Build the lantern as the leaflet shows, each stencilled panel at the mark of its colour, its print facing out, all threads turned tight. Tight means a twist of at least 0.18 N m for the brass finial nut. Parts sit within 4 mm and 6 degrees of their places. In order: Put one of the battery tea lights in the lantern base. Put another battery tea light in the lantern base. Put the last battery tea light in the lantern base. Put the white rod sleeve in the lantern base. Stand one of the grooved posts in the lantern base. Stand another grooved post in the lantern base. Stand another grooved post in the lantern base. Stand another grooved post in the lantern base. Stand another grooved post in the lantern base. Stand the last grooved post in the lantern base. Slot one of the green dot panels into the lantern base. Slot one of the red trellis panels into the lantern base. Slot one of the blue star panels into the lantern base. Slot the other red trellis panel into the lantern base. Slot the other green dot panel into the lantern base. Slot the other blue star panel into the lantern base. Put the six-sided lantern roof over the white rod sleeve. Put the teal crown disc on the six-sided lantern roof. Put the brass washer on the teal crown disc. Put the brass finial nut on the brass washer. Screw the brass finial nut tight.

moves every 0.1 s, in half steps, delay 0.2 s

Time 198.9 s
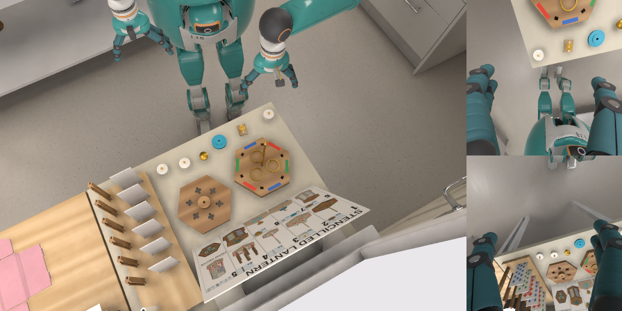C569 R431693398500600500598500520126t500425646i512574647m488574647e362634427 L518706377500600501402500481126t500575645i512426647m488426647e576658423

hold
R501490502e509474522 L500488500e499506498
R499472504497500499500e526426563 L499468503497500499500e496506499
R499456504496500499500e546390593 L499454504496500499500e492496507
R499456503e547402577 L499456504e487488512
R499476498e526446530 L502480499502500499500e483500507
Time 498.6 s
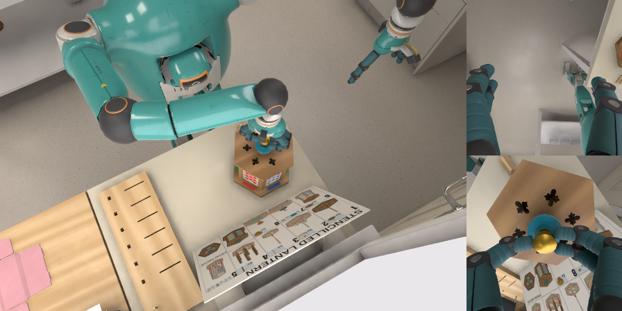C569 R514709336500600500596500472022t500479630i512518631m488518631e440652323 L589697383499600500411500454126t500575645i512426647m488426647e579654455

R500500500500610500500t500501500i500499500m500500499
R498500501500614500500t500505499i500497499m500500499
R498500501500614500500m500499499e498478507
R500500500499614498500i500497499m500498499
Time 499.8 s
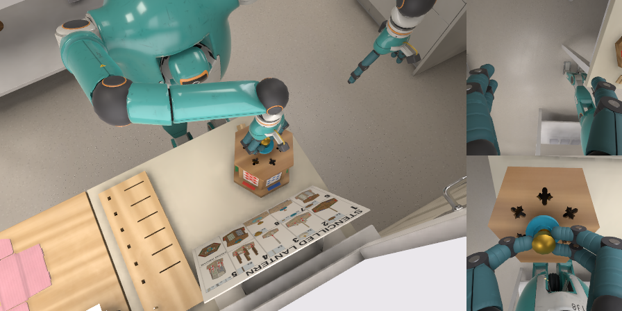C569 R514709336499600500406499465020t500479630i512516631m488516630e441641328 L590697383499600500411500454126t500575645i512426647m488426647e579654455

R499500498500614500500
R500500500502614499500
R500500500500614500500e505472524
R499500498500614500500
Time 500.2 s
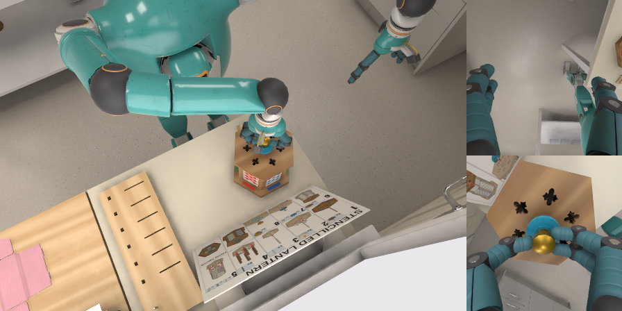C569 R514709336500600499408500539020t500479630i512516631m488516630e441637331 L590697383499600500411500454126t500575645i512426647m488426647e579654455

R500500500500612500500
R500500500500614500500
R500500500500614500500
R500500500500614500500
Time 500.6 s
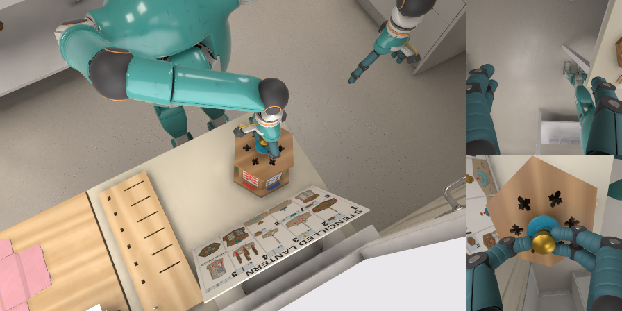C569 R514709336500600500470500596020t500479630i512516631m488516630e442631336 L590697383499600500411500454126t500575645i512426647m488426647e579654455

R500500500499614498500e506472534
R500500500499614498500
R498500501500612500500t500502499i500497499m500499500
R498500501502606499500
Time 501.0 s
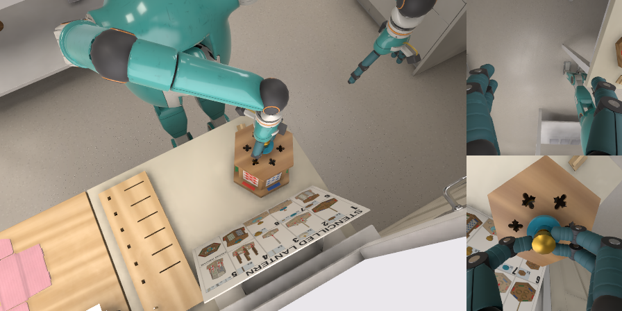C569 R514710336500600499563501578020t500479630i512516631m488516630e445625344 L590697383499600501411500454126t500575645i512426647m488426647e579654455

R500500500500566500500
R500500500500522500500i500498499
hold
Rt500503499m500497499
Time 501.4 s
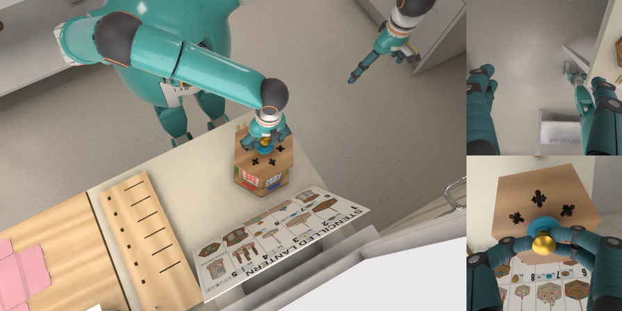C569 R514710336500600500593500537021t500478630i512515631m488517631e446623348 L590697383499600500411500454126t500575645i512426647m488426647e579654455

hold
Rt500501500i500499500m500499500
Rt500499500i500501500m500501500
Rt500498500i500502500m500502500
Rt500496500i500504500m500504500
Rt500495500i500505500m500505500
Rt500497500i500507500m500505500
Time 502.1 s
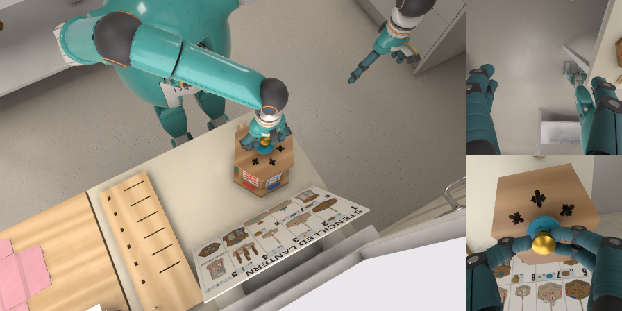C569 R514710336500600500593500538024t500477630i512517631m488519631e446623348 L590697383499600500411500454126t500575645i512426647m488426647e579654455

Rt500500499i500505500
R500500500
Rt500502500
Rm500500499
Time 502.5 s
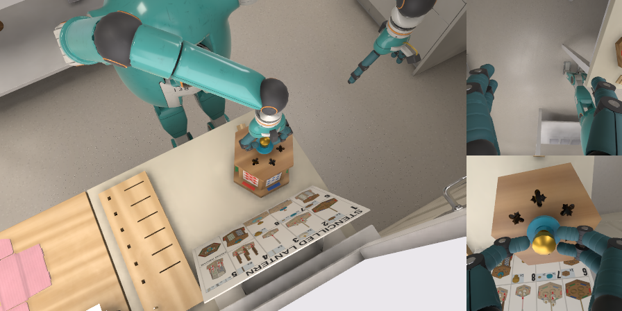C569 R514710336500600500593500538032t500475629i512524631m488524631e446623348 L590697383499600500411500454126t500575645i512426647m488426647e579654455

hold
R500500500500494500500
R500500500500456500500
R500500500500416500500
R500500500500398500500
R500500500500396500500
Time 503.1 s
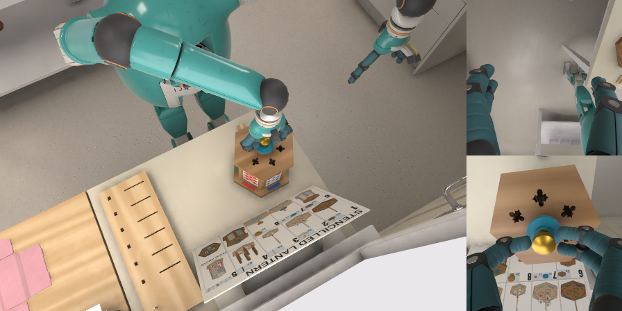C569 R514709336500600500582500558031t500475630i512524631m488524630e445624345 L590697383499600500411500454126t500575645i512426647m488426647e579654455

R498500501498396501500
R500500500498396501500
R500500500500396500500e493518479
R500500500501396502500
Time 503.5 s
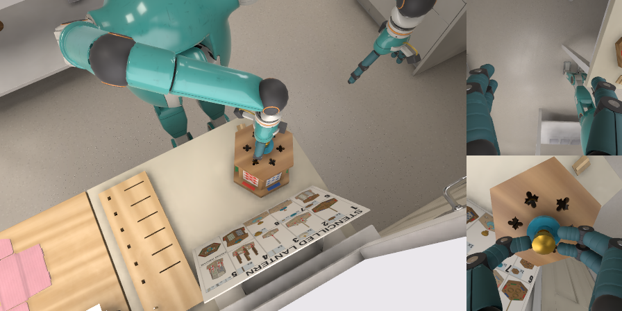C569 R514709336500600499516501599031t500475630i512524631m488524630e443629338 L590697383499600500411500454126t500575645i512426647m488426647e579654455

R500498500500396500500
R499502498500396500500
R500500500500394500500
R501500502500394500500
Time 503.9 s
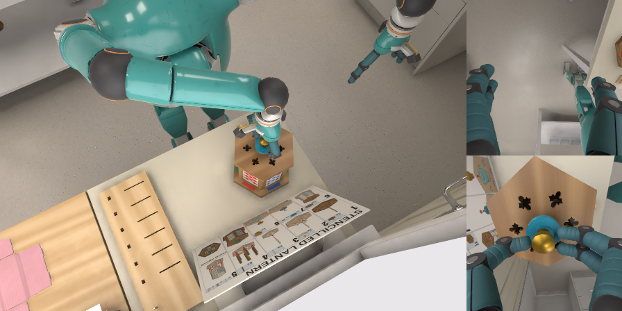C569 R514709336500600500440500580031t500475630i512524631m488524630e441633334 L590697383499600500411500454126t500575645i512426647m488426647e579654455

R498500501500396500500
R498500501500396500500e498516488
R500500500500396500500
R500500500498404501500
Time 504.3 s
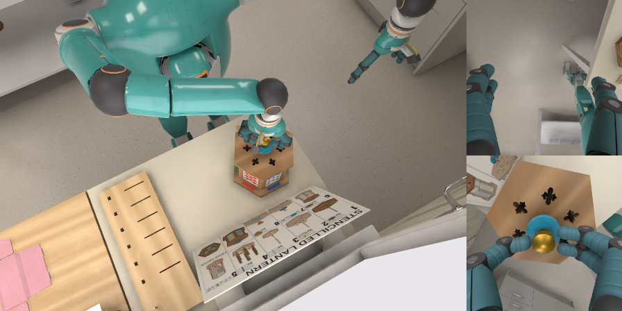C569 R514709336500600500403500523031t500475630i512524631m488524630e440638330 L590697383499600500411500454126t500575645i512426647m488426647e579654455

R500500500498440501500
R500500500500480500500
hold
hold
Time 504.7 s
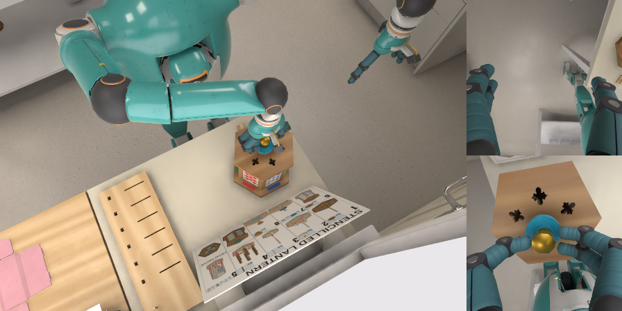C569 R514709336500600499409500458031t500475630i512524631m488524630e440641328 L590697383499600500411500454126t500575645i512426647m488426647e579654455

R502500499500500500500t500504500i500495500m500496500
Rt500505500m500495500
R502502499i500495500m500495500
Rt500498500i500495500m500495500
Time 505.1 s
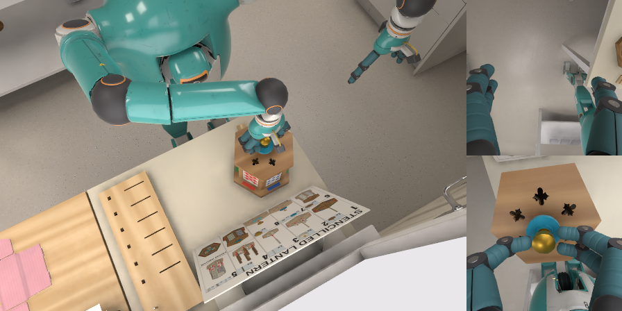C569 R514709336500600500410500457026t500478630i512521631m488521630e440641328 L590697383499600500411500454126t500575645i512426647m488426647e579654455

Ri500495499m500495500
Ri500500499m500498500
R500500500t500507497i500495498m500496498
Rt500514493i500491495m500492495
